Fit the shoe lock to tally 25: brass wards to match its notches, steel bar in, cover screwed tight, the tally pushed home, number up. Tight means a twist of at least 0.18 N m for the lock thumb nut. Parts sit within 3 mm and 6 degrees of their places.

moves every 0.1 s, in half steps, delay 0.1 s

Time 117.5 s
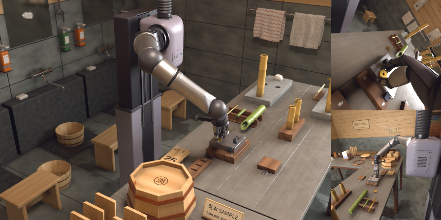C527 R553703590499600500551501586017t514524605i519554605m505554605r492536547e487617581

R504500505500626497500t500510497i500496499m500495498
R504498505500594497500t500503499i500499499m500498499
R502498503500560497500t500499500i500501500m500501500
R501498502500530500500t501499500i500503500m500503500
Rt501498500i500504500m500504500
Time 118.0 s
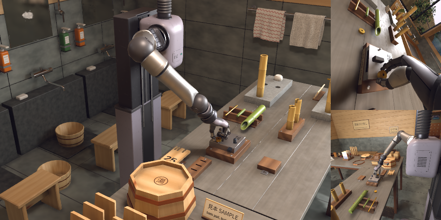C527 R553703590500600500596499527021t513521605i520555605m506555605r492536547e480606582

R501500502500504500500t501498500i500504500
hold
hold
Rr500499504
R501498504498476501500t499500499r500499505
R500496503498434501500r500500506e470562490
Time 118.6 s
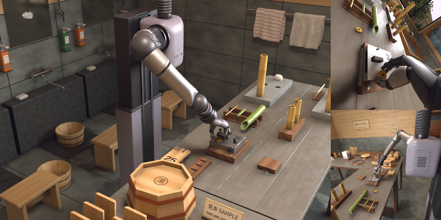C527 R553703590500600501597499526026t514520605i520558605m506558605r492535548e480606582

R498496501498396501500r500499504
R496492498500370500500t499501500r500499503
R500492500502358499500
R502492503503352498500r500499501
R502496506504348499500r500500501
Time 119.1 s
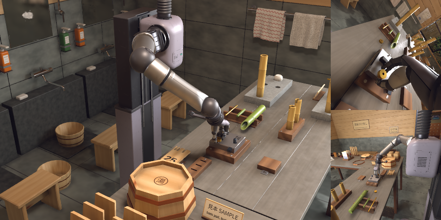C527 R553702590499600499547501588026t512520604i520558605m506558605r492534554e487618581

R501496504503348500500r500500501
R500498503501348502500
R500496503500350500500
R500496503500350500500
R500496503498350501500e577476537
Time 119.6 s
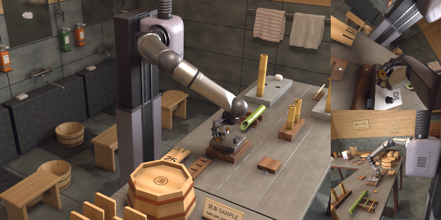C527 R553702590500600500451500587026t512520604i520558605m506558605r492534555e506620585

R498498501498348501500
R500496500498348501500
R498498501498350501500
R501496502500350500500
R501498504500350500500
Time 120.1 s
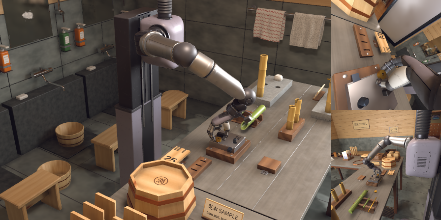C527 R553702590500600500402500482026t512520604i520558605m506558605r492534555e518612591

R501498504500350500500
R500498503498350501500
R500496503498350501500
R501496504498350501500
R501498504500350500500
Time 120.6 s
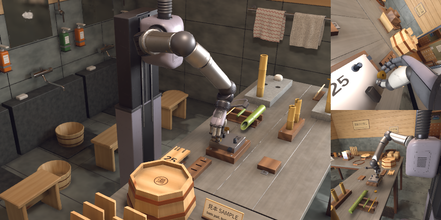C527 R553702590500600500473500404026t512520604i520558605m506558605r492534555e513602591

R501498504500350500500e421468477
R499500506500350500500
R499500506500350500500t500505500i500496500m500496500
R499502506499350498500t501500500
R497502502499364498500t500499500i500496500m500496500
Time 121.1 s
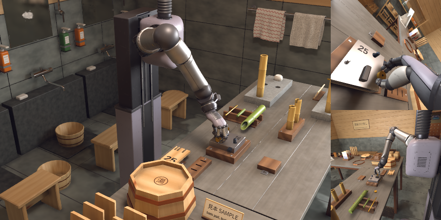C527 R553702590500600500574500433023t513521605i520557605m506557605r492534555e495596586

R497502500498408501500t500502500i500501500m500501500
R496502498498454501500t500510498i500498499m500498499r500500499
R500500500t501516496i499495499m499495498r500500497
Rt501518494i499493498m499493497
Rt501516495m500492497
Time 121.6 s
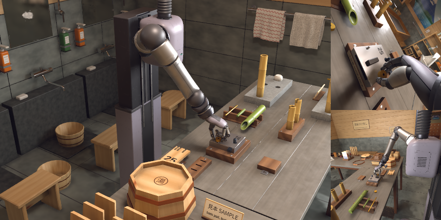C527 R553703591500600500598500479018t513524604i520554605m505555605r492534553e489597585

R503498500500502500500i499493498r500500498
R504498499500536500500r500500498e514500502
R506498501500584500500t500515495r500500498
R504498499500624500500t500516495i499495498m499493498r500500498
R502498499500644500500e585512517
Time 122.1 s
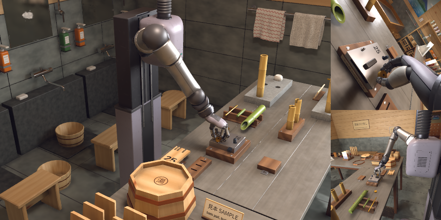C527 R553703590500600501583500444017t512524604i519552604m506554604r492534550e495597586

R502498499498652501500i500496499r500501498
R499498498498654501500
R500500500498652501500e577536520
R498500501498652501500
R498498501498652501500t503517495r500501499
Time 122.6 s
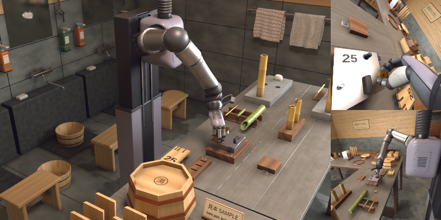C527 R553703590501600500487500401017t511524604i520552604m505554605r492535548e512603590

R497498502500654503500
R498500504501654502500
R498500504501654502500
R499498506500652500500
R499498506500652500500
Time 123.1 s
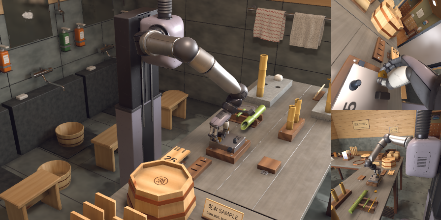C527 R553703590500600500405500469016t512525604i520553605m505555605r492536547e518613592

R499498506500650500500
R499500506500650500500
R499500506500650500500
R501498504502650499500
R501498504502650499500t501515495i498494498m500492497
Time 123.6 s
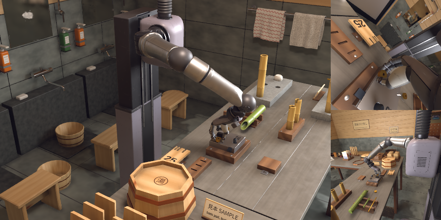C527 R553703590500600499423500564016t513525604i520553605m505555605r492536547e514619588

R501498504502650499500
R501498504500650500500
R502498503500650500500
R502498503500650500500
R502500503502652499500
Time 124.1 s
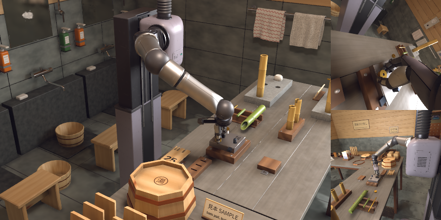C527 R552703590500600499534501594017t513525604i519553605m505555605r492536547e488617581

R504500502502644499500
R505498504502634499500t501513496m500493497
R505498504500604497500t500506499i500498500m500497499
R504498502502572496500t501500500i500501500m500501500
R503498500500540497500t500499500i500502500m500502500
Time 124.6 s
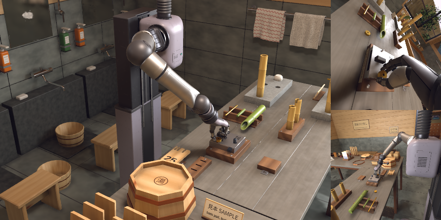C527 R553703591500600500594500533018t512523605i519553605m506555605r492536547e479607582

Rt501498500i500504500m500503500
R503498500500506500500m500503500
Ri500502500
hold
Rt500501499
R500500503500488500500
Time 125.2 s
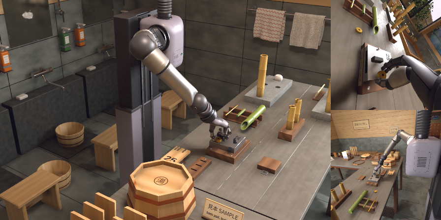C527 R553703590501600500597499525024t513520605i519557605m506558605r492536547e480605582

R501498504498448501500e476552491
R500496500498408501500
R499494498500376500500t501501500
R498492497502360499500
R501494502502352499500r500500501
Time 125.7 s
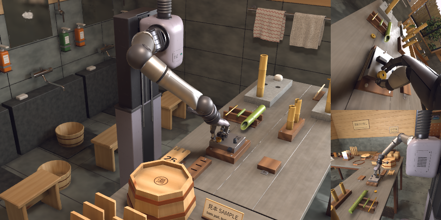C527 R553703590499600499570501572024t514521604i519557605m506558605r492536547e481617580

R502494503502350499500t499500500r500499502
R501496504503350500500t499499500
R501496504501350502500i500501500r500499504
R500498503501348502500
R500498503501348502500
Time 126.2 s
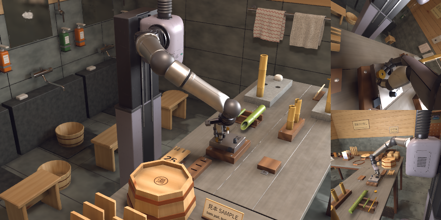C527 R553702590500600500478500598024t513521604i519558605m506558605r492535550e500620583

R500498503500350500500r500499503e580478538
R500498503498350501500
R500496503498350501500r500499503
R498496501498350501500
R501498502500350500500r500500501
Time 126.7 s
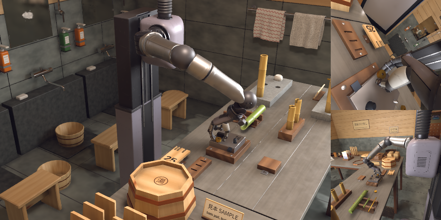C527 R553702590500600500401500511025t513520604i519558605m506558605r492533555e518615591

R501498502500350500500i500501501
R501498502498350501500
R500496503498350501500
R501498504498350501500
R501498504500350500500
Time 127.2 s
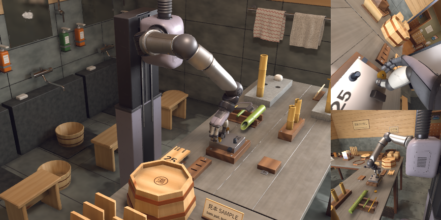C527 R553702590500600500437500422026t513520604i520559606m506558605r492533555e517607592

R501498504500350500500
R499498506500350500500e422466475
R499498506500350500500t499500501
R499500506500350500500t499502501i500495500m500497501
R501502504499350498500t499504500i500494499m500496500
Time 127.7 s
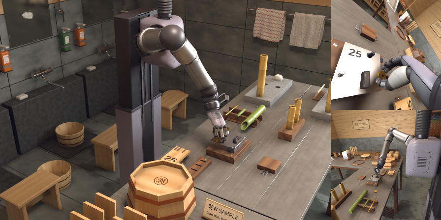C527 R553702590500600500542500409026t513520604i520559606m506558605r492533555e504598588

R498504504499354498500t500500499i500494500m500495500
R496504501498394501500t500504499i500498499m500499499
R496502498498442501500t500509498i500498499m500498499r500501499
Rt501515497i499495498m499495498r500500497
Rt501517495i499493497m499493497
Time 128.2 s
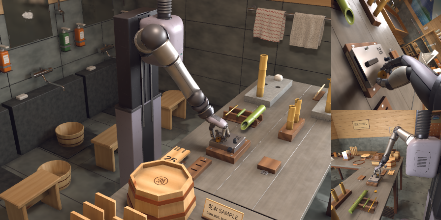C527 R553703590500600500597500478019t513523604i520554605m506555605r492534555e489597585

Ri499493498r500500498
Rt499510497i500495499m500495498r500500498
R503498500500522500500t499512497i500494499m500494498r500500498e506500501
R504498499500570500500t499514496i499493498r500500498
R504498499500614500500t499516495i499493498m500493498r500500498
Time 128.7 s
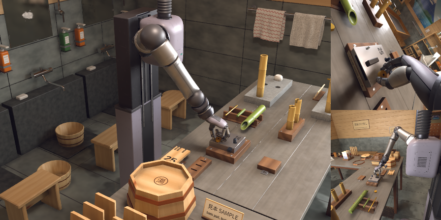C527 R553703591500600500596500472017t513524604i520553605m505554604r492534551e491597585

R502498499498640501500t501515495i499495498m500494498r500500498e581508515
R502500499498648501500t502517495r500501498
R499500498498650501500
R497498500498652501500r500501499
R498498501498652501500r500501499
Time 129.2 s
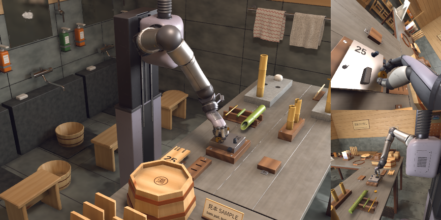C527 R553703590501600501537500407016t511523604i520551604m505554605r492535548e505599588

R498500501498654501500
R497500502498654501500
R498498504500652500500
R498498504501652502500
R498500504501652502500
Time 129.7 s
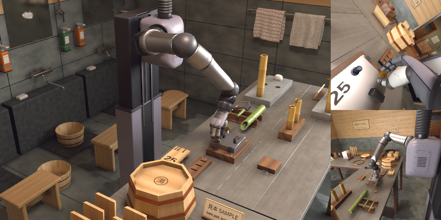C527 R553703590500600499433500426016t511524604i520552604m505554605r492536547e518608592

R499498506500652500500
R499498506500650500500t504516495i499494498m500492497r499501499
R499498506500650500500
R499498506500650500500
R499500506500650500500t502512496m499493497
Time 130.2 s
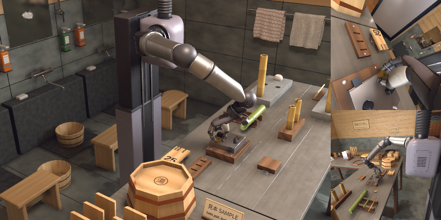C527 R553703590500600500408500540016t513525604i520553605m506555605r491536547e515618589

R501498504502650499500t501511497i498495499m499494498
R501498504502650499500
R502498503500650500500t501513496i498494498m500494498
R502498503500650500500t501515496i499492498m500493498
R502498503500650500500t501515495m500493497
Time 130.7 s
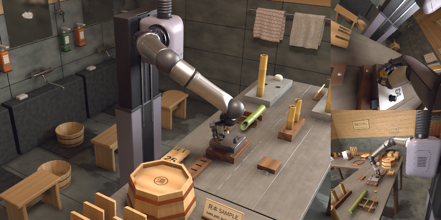C527 R552703590500600500495500600017t514524604i519553605m505555605r491537547e495618582

R502500503502652499500
R504500502502646499500
R504500502502638499500
R505498504502614499500t500509498i499496499m500496499
R504498502500582497500t500501500i500499500m500499500
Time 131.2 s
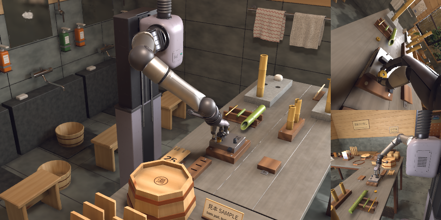C527 R552703590499600500585501553016t513524604i520553605m505554604r491537547e478611581

R503498500500550497500t501499500i500502500m500501500
Rt501498500i500504500m500503500
Rt501498500i500504500m500503500
hold
hold
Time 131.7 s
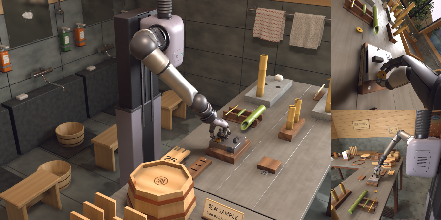C527 R553703590501600500597499525023t513521605i520556605m505557605r491537547e480605582

Ri500502500r500499503
R501498502500494500500t500499500r501498505
R502498503498460501500t499499500m500501500r501498506
R501498502498416501500r500499505e474570489
R499496498498380501500r500499504
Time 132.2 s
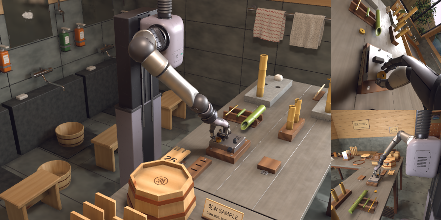C527 R553703591499600500590501545026t513519605i520558605m506558605r492534552e478611581

R498492497502360499500
R501492502504352499500
R501494504504350499500
R502496506503348500500
R501496504500348500500
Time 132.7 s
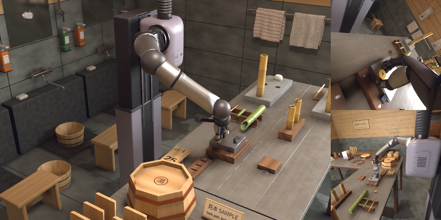C527 R553702590500600500504500600026t513519605i520558605m506559605r492534555e495619582

R500496503500348500500
R500498503500350500500
R500498503500350503500r500500501e583486538
R500498503498350501500
R501496502498350501500
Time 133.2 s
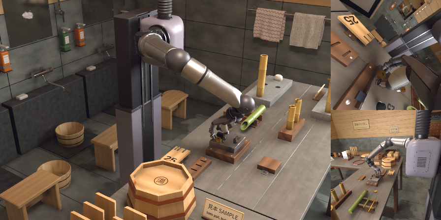C527 R553702590500600500412500547026t513519605i520558605m506559605r492534556e514618589

R498496501498350501500
R498496501498350501500
R500498503500350500500
R502498503500350500500
R502498503500350500500
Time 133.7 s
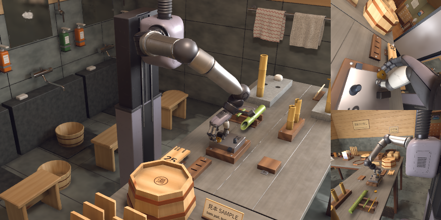C527 R553702590500600500419500442026t513519605i520558605m506559605r492534556e518610592

R500498503498350501500
R500498503498350501500
R501498504500350500500
R501498504500350500500
R499498506500350500500
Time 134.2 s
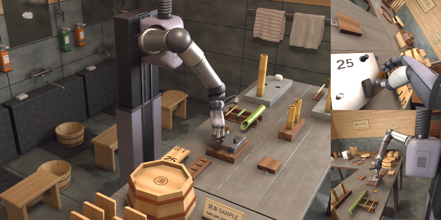C527 R553702590500600500517500401026t513519605i520558605m506559605r492534556e508600589

R499500506500350500500t500502500i500499500m500499500
R499502506500348500500t500501500i500496500m500496500
R499502506499350498500
R497502502497384500500i500495500m500496500
R496502501497434500500t500504499i499500500m499500500
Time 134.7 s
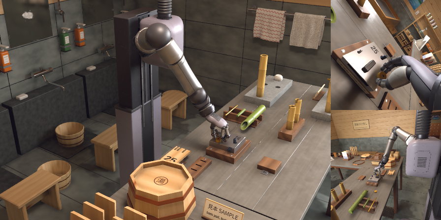C527 R553703591500600500595500468022t513520605i520554605m506555605r492534556e491597586

Rt500510498i499497499m500498499r500500498
R500500500500494500500t501516496i499495498m500495498
Rm500494498r500500497
Rt501514496i499494498m500493498
R503498500500514500500t500514496i499493498r500500498
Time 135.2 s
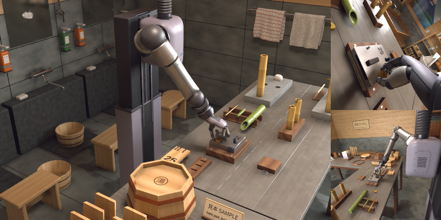C527 R553703590500600500598500479018t513524604i520554605m505555605r492534553e489597585

R504498499500560500500r500500498e528498504
R504498499500606500500t500516495m499493497r500500498
R502498499500636500500r500500498
R502500499498648501500t502517495r500500498
R500500500498650501500r500500498
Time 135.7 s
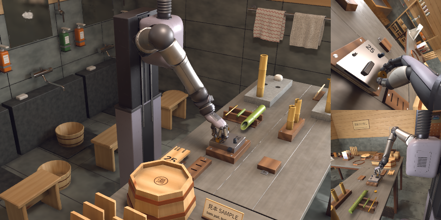C527 R553703590501600501560500420017t512523604i519552604m505554604r492534550e501598587

R499498498498652501500e580534521
R498498501498652501500
R498498501498654501500m500494498r500501499
R498498501500652500500
R498498504500652500500
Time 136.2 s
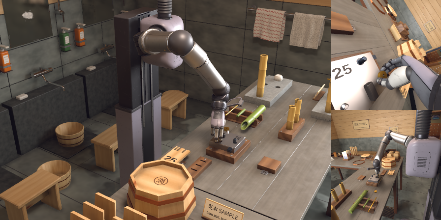C527 R553703590500600499455500411017t512523604i519552604m505554605r492534548e516606591

R498498504501652502500
R499500506501652502500r500501499
R499500506500652500500
R499498506500650500500
R499498506500650500500
